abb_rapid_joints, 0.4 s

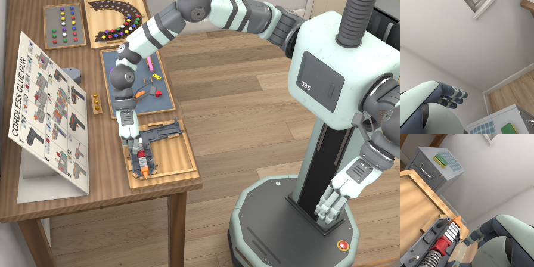R joints 119 17 -12 73 -50 -29 -52, 580 -237 67, 1 4 -100, 45 89 4, 14, tips 13 20 105, 12 57 105, 5 38 53, -9 35 47. L joints 170 61 50 120 79 -17 -37, 419 309 305, 0 0 -100, -100 0 0, 81, tips 13 10 103, 18 -89 104, 3 -89 105, -11 -90 102. Torso joints 665. Base. Camera 1007 569 1096, -44 -53 -73, -80 60 4
T_ROB_R: MoveAbsJ [119.4,17.3,-12.3,72.6,-49.9,-29.2,-52.3], vmax, fine, tool0;
T_ROB_R: g_MoveTo 14.5;
T_ROB_R: Set_thumb [12.6,20.4,104.6];
T_ROB_R: Set_index [12.4,57.2,105.3];
T_ROB_R: Set_middle [5.1,37.7,52.7];
T_ROB_R: Set_ring [-8.8,35.3,47.3];
T_ROB_L: MoveAbsJ [170.5,60.8,49.7,119.6,79.3,-16.7,-37.0], vmax, fine, tool0;
T_ROB_L: g_MoveTo 80.6;
T_ROB_L: Set_thumb [12.6,10.3,103.3];
T_ROB_L: Set_index [17.7,-89.0,104.3];
T_ROB_L: Set_middle [3.4,-89.5,105.3];
T_ROB_L: Set_ring [-10.6,-90.1,102.1];
Set_torso [664.7];
Set_base [0.0,0.0,0.0];

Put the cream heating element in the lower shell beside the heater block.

T_ROB_R: MoveAbsJ [117.3,14.5,-9.5,70.1,-47.4,-27.5,-49.6], vmax, fine, tool0;
T_ROB_R: g_MoveTo 0.0;
T_ROB_R: Set_thumb [13.7,38.3,99.6];
T_ROB_R: Set_index [15.3,39.2,99.4];
T_ROB_R: Set_middle [5.1,37.7,52.6];
T_ROB_R: Set_ring [-8.7,35.4,47.2];
T_ROB_L: MoveAbsJ [170.6,60.8,49.7,119.6,79.4,-16.7,-36.9], vmax, fine, tool0;
Set_base [0.0,0.1,0.0];
